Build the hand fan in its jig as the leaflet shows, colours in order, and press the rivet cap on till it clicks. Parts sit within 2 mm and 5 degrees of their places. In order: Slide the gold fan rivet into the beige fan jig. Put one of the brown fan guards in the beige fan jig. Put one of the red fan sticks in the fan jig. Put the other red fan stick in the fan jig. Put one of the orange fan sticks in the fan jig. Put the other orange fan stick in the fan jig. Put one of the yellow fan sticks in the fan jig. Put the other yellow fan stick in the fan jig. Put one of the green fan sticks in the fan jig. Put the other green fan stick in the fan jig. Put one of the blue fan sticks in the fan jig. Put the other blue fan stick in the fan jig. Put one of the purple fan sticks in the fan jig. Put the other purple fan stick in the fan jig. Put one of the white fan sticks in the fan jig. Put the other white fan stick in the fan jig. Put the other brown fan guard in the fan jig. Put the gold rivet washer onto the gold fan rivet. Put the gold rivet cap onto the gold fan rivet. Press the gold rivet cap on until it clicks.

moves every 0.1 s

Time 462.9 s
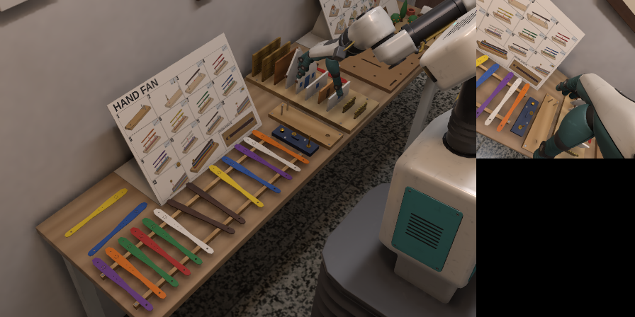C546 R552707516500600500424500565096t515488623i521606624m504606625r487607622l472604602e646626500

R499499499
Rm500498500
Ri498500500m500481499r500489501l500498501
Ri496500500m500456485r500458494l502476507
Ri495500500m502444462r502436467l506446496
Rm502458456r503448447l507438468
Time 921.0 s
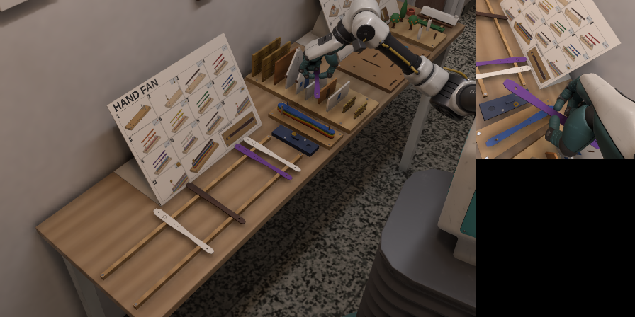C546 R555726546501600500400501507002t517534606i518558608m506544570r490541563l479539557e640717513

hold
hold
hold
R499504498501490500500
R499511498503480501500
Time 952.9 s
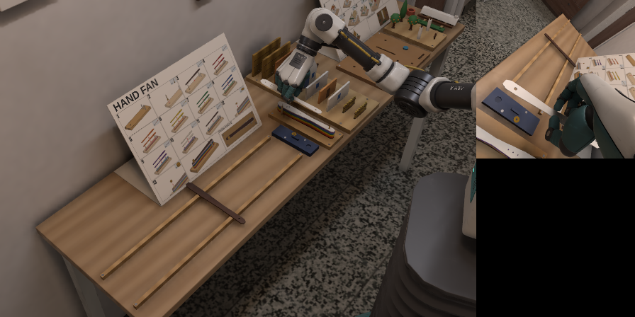C546 R542739540492600504439498421002t518534606i518558608m506543570r490541562l478540556e616714513

B496500460
B498500471
B499500482
hold
hold
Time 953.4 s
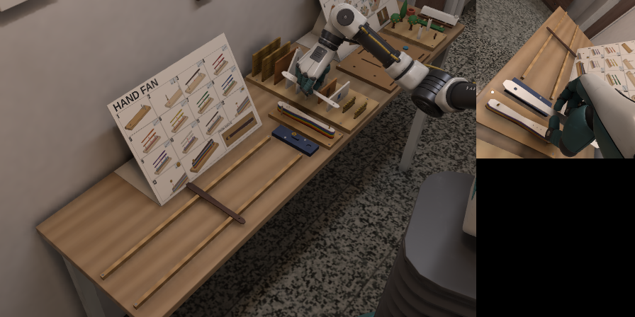C546 R553739546492600505433498426002t518534606i518558608m506543570r490541562l478540556e627714513

hold
hold
hold
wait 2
R500505498
R499514498
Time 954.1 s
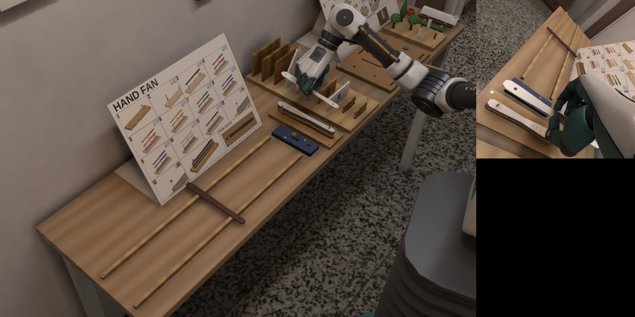C546 R553739546492600505433499426002t518534606i518558608m506543570r490541562l478540556e627714513

R499524498
R499529498
R499525498501499500500
R499516498
R500507498
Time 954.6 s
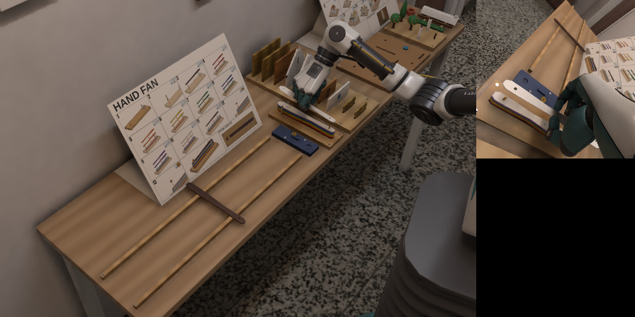C546 R552752545492600505434499425002t518534606i518558608m506543570r490541562l478540556e626718510

hold
hold
hold
hold
R501504500499499501500
R502510500499498501500
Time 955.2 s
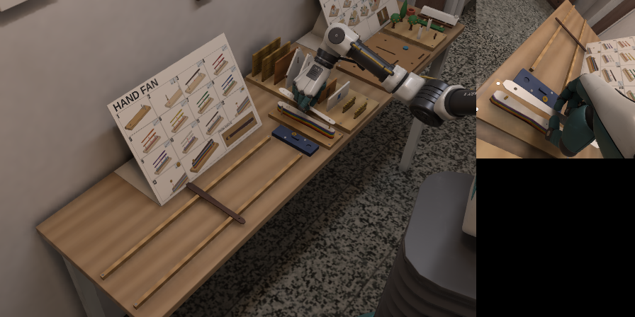C546 R552754545492600505434498425002t518534606i518558608m506543570r490541562l478540556e626719510

R502511500499497501500
R502508500
R501505499
R501504498
R501502498
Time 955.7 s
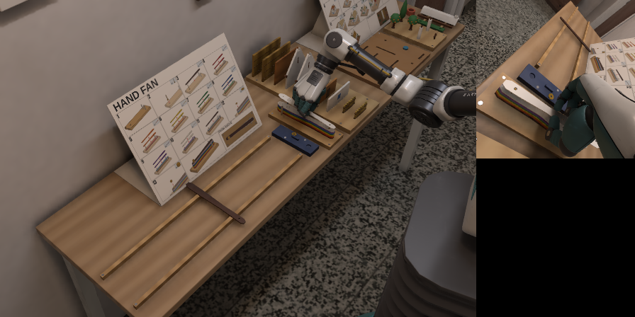C546 R553759546491599504436497423002t518534606i518558608m506543570r490541562l478540556e625719509

R501501499
R500500499
R499500500
R499500499499500499500
R500502499498500498500
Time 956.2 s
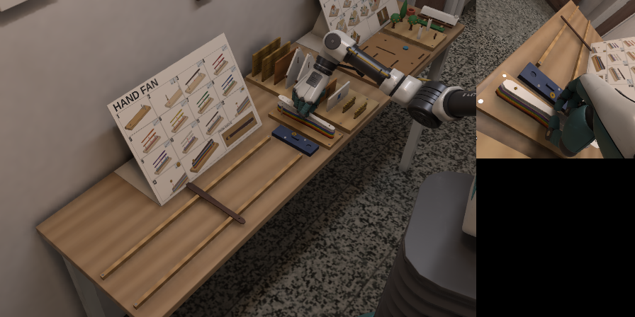C546 R552760546491600503436497423002t518534606i518558608m506543570r490541562l478540556e624719509

hold
R501499499
hold
hold
hold
